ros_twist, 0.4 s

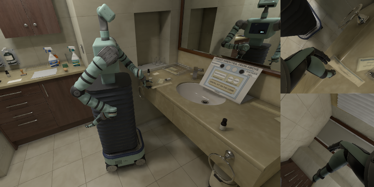R -211 -231 293, -71 62 -34, -60 -78 -18, 81, tips 13 -10 103, 18 89 104, 3 90 105. L 370 79 389, 92 20 -34, 34 7 94, 30, tips 13 -18 105, 18 -60 105, 3 -61 105. Base. Camera 49 -1163 1028, 14 86 -50, 98 -20 -6

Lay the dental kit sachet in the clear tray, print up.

right_twist: {linear: {x: 0.000, y: 0.000, z: 0.000}, angular: {x: 0.00, y: 0.00, z: 0.00}}
right_gripper: {position: 0.081}
right_thumb: {thumb_x: 0.000, thumb_y: 0.000, thumb_z: 0.000}
right_index: {index_x: 0.000, index_y: 0.000, index_z: 0.000}
right_middle: {middle_x: 0.000, middle_y: 0.000, middle_z: 0.000}
left_twist: {linear: {x: 0.000, y: 0.001, z: -0.081}, angular: {x: 0.00, y: 0.00, z: 0.00}}
left_gripper: {position: 0.030}
left_thumb: {thumb_x: 0.000, thumb_y: 0.000, thumb_z: 0.000}
left_index: {index_x: 0.000, index_y: 0.000, index_z: 0.000}
left_middle: {middle_x: 0.000, middle_y: 0.000, middle_z: 0.000}
cmd_vel: {linear: {x: 0.000, y: 0.000}, angular: {z: 0.000}}
